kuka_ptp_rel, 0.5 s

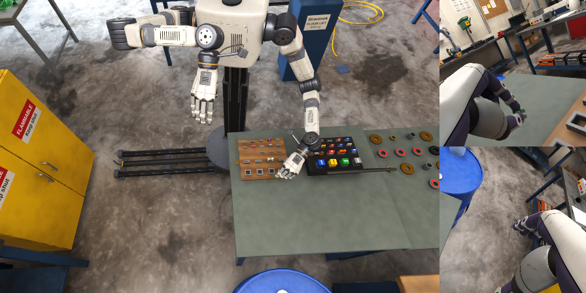R joints 113 18 -84 100 -103 94 -98, 521 19 1380, 0 0 -100, 100 0 0, 96, tips 15 -12 123, 21 106 124, 4 106 125, -13 107 122, -28 104 102. L joints -5 33 3 89 96 -39 -54, 531 311 965, 37 -45 -82, -82 26 -51, 0, tips 15 -38 124, 16 -56 125, 7 -44 66, -10 -42 58, -21 -41 53. Torso joints 891. Base. Camera 1023 181 2019, -48 -14 -86, -21 98 -4

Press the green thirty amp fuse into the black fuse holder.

R: PTP_REL {A1 -0.01, A2 -0.04, A3 -0.01, A4 -0.06, A5 -0.01, A6 -0.01, A7 -0.02}
L: PTP_REL {A1 -8.47, A2 2.57, A3 0.11, A4 12.59, A5 -6.45, A6 0.46, A7 -18.37}
